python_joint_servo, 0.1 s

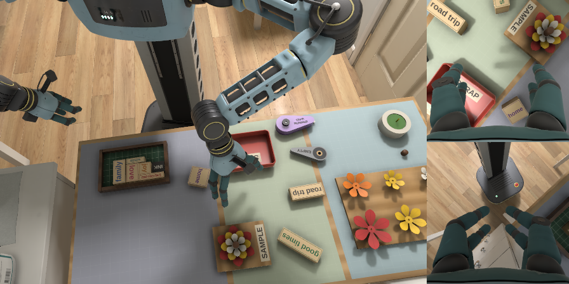R joints 91 69 -106 128 106 -79 -6, 289 -193 93, -37 21 -91, 49 87 0, 26, tips 19 -21 131, 19 21 131, -19 21 131, -19 -21 131. L joints 104 63 -122 121 -116 79 25, 448 309 82, 24 30 -92, 79 -62 0, 112, tips 19 65 132, 19 -66 131, -19 -66 131, -19 65 131. Torso joints 679. Base. Camera 703 312 825, -43 -9 -90, -12 99 -5
right.servo_j([1.586, 1.200, -1.848, 2.230, 1.856, -1.381, -0.105])
right.gripper.move(0.026)
right.move_thumb(0.019, -0.021, 0.131)
right.move_index(0.019, 0.021, 0.131)
right.move_middle(-0.019, 0.021, 0.131)
right.move_ring(-0.019, -0.021, 0.131)
left.servo_j([1.822, 1.095, -2.123, 2.120, -2.025, 1.381, 0.445])
left.gripper.move(0.112)
left.move_thumb(0.019, 0.065, 0.132)
left.move_index(0.019, -0.066, 0.131)
left.move_middle(-0.019, -0.066, 0.131)
left.move_ring(-0.019, 0.065, 0.131)
torso.move(0.679)
base.move(0.000, 0.000, 0.000)

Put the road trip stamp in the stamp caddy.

right.servo_j([1.586, 1.199, -1.849, 2.229, 1.855, -1.381, -0.104])
right.move_thumb(0.019, -0.020, 0.131)
left.servo_j([1.870, 1.382, -2.167, 2.120, -2.105, 1.249, -0.014])
left.move_thumb(0.019, 0.065, 0.131)
left.move_index(0.019, -0.066, 0.132)
